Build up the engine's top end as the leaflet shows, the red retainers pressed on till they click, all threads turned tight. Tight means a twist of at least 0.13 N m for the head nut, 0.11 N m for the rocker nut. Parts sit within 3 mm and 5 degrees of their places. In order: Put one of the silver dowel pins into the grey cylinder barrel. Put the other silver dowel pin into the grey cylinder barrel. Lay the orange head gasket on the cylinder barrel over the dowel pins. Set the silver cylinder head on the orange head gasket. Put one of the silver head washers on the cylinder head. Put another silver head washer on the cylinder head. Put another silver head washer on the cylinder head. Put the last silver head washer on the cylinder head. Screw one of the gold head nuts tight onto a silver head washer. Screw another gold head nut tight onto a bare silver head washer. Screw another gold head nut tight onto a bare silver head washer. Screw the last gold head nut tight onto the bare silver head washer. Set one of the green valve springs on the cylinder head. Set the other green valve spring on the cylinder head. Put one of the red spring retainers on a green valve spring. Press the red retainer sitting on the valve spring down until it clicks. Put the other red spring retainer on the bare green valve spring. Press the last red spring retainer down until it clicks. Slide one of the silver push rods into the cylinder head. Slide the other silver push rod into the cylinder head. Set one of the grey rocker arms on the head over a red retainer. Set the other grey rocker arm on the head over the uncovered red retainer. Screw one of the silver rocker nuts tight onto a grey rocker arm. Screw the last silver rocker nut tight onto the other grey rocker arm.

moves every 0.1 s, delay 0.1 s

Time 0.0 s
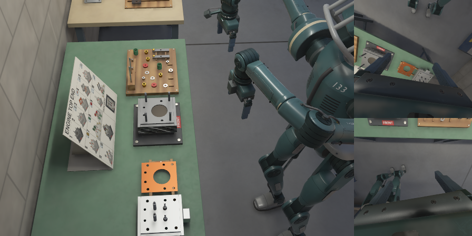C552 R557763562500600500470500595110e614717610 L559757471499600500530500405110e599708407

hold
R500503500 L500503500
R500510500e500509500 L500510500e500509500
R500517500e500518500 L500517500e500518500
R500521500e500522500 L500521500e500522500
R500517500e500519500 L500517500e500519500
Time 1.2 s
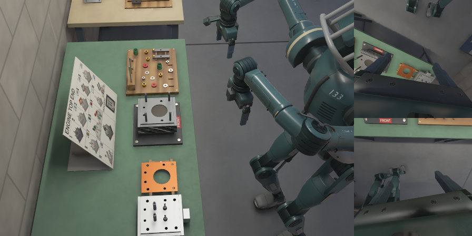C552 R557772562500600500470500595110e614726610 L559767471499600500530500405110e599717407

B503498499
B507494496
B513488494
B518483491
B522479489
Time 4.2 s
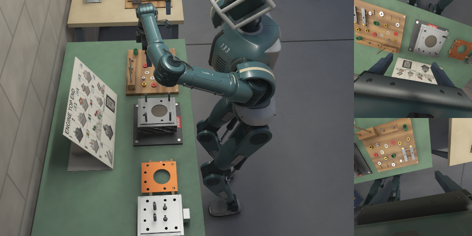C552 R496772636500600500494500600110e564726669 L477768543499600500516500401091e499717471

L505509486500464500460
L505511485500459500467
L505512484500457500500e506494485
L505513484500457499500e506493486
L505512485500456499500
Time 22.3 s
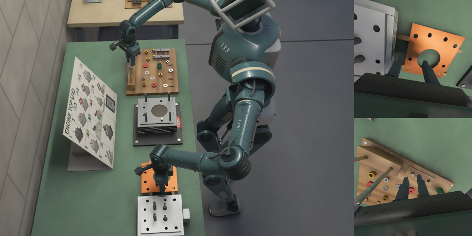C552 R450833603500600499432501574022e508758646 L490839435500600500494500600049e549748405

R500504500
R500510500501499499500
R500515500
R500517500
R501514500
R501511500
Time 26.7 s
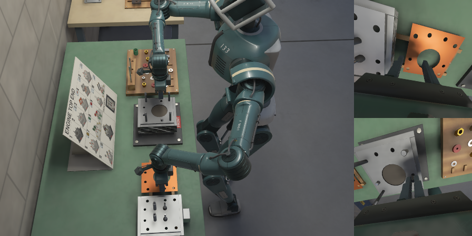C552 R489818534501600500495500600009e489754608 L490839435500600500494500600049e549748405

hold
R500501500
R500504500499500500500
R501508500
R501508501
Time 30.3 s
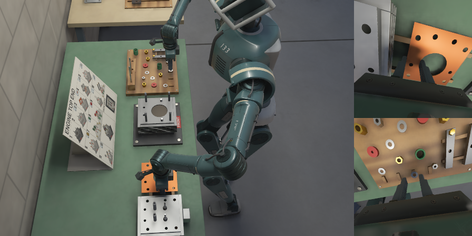C552 R500835600501600499495501600032e531754663 L491846434500600499494501600033e546750406

hold
hold
hold
L500490500
L500479502
L499466507
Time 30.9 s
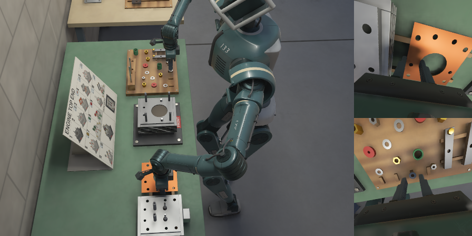C552 R500836600501600499495501600032e531754663 L490844434500600499494501600033e548749405

L499457514
L499452525
L499453535
L498456544e482486506
L497462548e474484509
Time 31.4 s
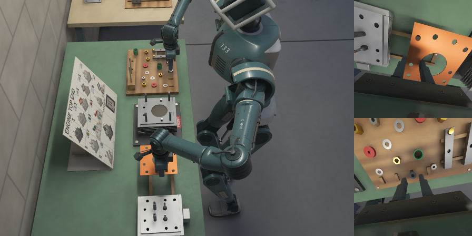C552 R500835600501600499495501600032e531754663 L490820447500600499494501600033e547743405

L497467552e468483513
L497471554
L497475556
L496478559
L497483559
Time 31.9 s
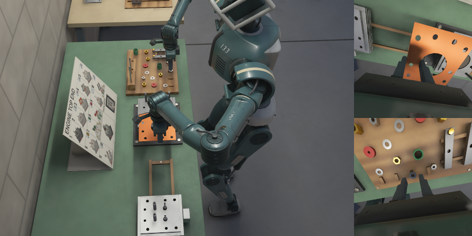C552 R500835600501600499495501600032e531754663 L488804476500600499494501600033e526735416

L497488558e459486537
L497494552e464489538
L497500542e472495533
L498508529
L498511517
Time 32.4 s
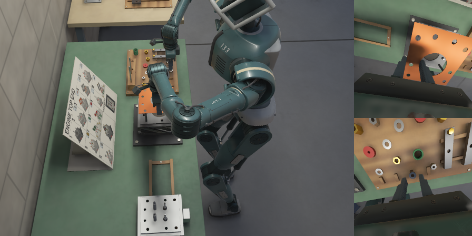C552 R500836601501600499495501600032e531754663 L487801504500600499494501600033e509731435

L499508507
L500503502
hold
hold
L500505500
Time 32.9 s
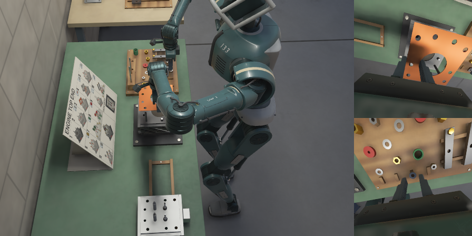C552 R500836600501600499495501600032e531754663 L487804506500600500494500600033e507732436

L500511500
L500514499
L500513499
L500509500
L500507500
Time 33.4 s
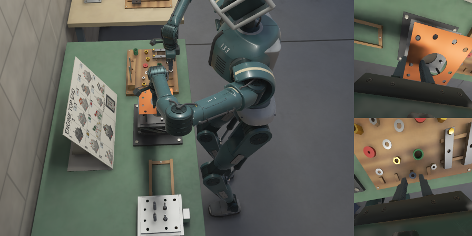C552 R500836600501600499495501600032e531754663 L486810506500600500494500600033e506735437

L500507500
L500508500
L500511500
L500514500
L500516500
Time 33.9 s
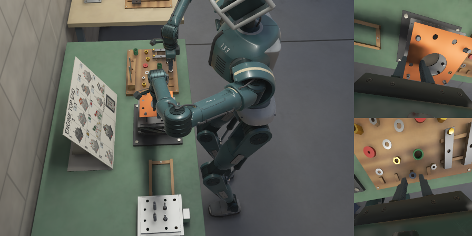C552 R500836600501600499495501600032e531754663 L486816506500600500494500600033e506738437

L500517500
L500517500
L500515500
L500511500
L500507500e499500501
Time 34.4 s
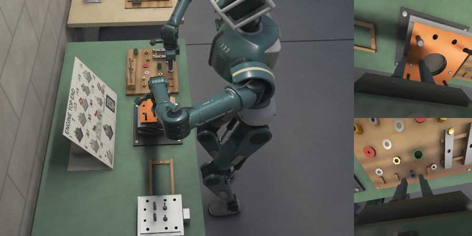C552 R500836600501600499495501600032e531754663 L486824506500600500494500600033e505743438

L500503500
L500501501
hold
hold
L500501500500500500515
hold
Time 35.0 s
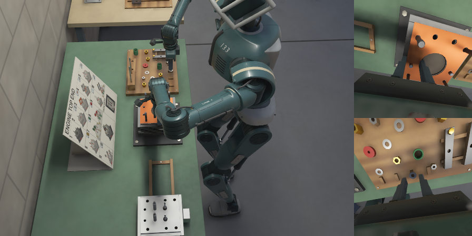C552 R500836600501600499495501600032e531754663 L486825506499600500494500600035e504742439

R500500500
hold
L500495499
L500487497
L500483486500502500533
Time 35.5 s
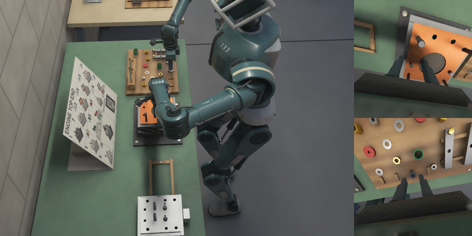C552 R500836600501600499495501600032e531754663 L486823506500600500494500600048e505741438

L501487469500505500500
L502491453500508500500
L502493443501511499500
L502493440500513500500
L501494438500513500500
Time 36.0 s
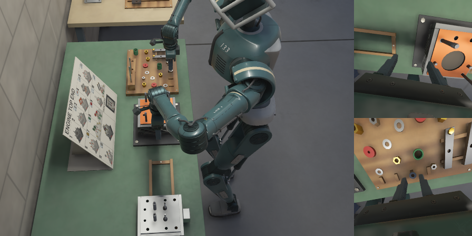C552 R500836600501600499495501600032e531754663 L487817481500600500510500599081e523739418

L501495439500513500500e548500470
L501495439500513500500e546501476
L501495439499514500500
L501496438499514500500
L501498438500513500500
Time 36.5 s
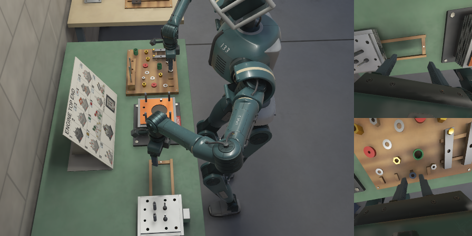C552 R500836600501600499495501600032e531754663 L488814447500600500534500594081e547742405

L501498437500513500500
L501498439499514501500
L501499440499514501500
L501501444499512500500
L501503452499510500500
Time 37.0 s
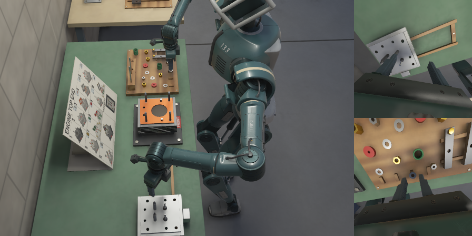C552 R500836600501600499495501600032e531754663 L489814415500600500555500583081e562745402

L501504462499508500500
L500505474
L500505484
hold
hold
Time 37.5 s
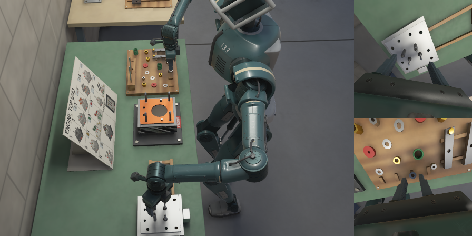C552 R500836600501600499495501600032e531754663 L489816402500600500561500579081e563746402

hold
hold
L500507499
L501514497
L502520498
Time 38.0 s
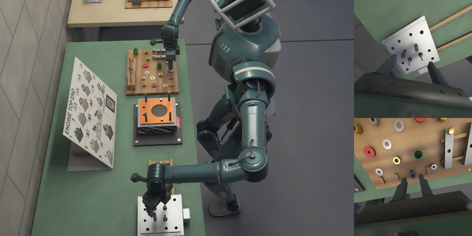C552 R500836600501600499495501600032e531754663 L489819401500600500561500579081e562746402

L501522499
L500521500
L500518500
L500513500
L500508500
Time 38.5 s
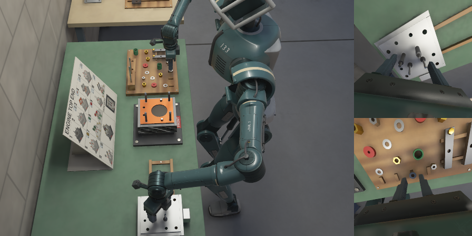C552 R500836600501600499495501600032e531754663 L490829401500600500561500579081e560747402

L500505500
hold
hold
L500499500500500500460
L500499500500500500460
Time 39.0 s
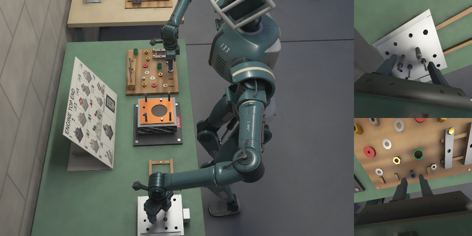C552 R500836600501600499495501600032e531754663 L490830401500600499561500579080e559747402

L500500500500500500460
L500500500500500500460
L500500500500500500490
L500500500500500500490
L500500500500500500490
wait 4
L500491500
L500480502
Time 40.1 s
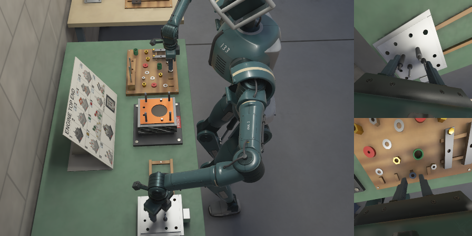C552 R500836600501600499495501600032e531754663 L490830401501600499561500579067e560747402

L498465509
L497455519
L497450529
L497454535
Re499500500 L497462540e496492501
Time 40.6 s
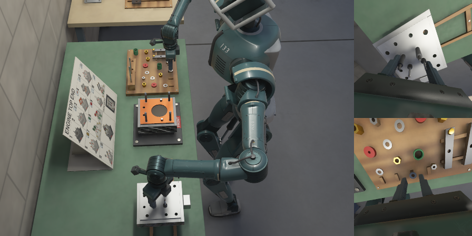C552 R500835600501600499495501600032e531754663 L489811411501600499561500580067e563746402

L497468544e491492501
L496470547e488490502
L498474547e483490503
L498475547e481487504
L498477548
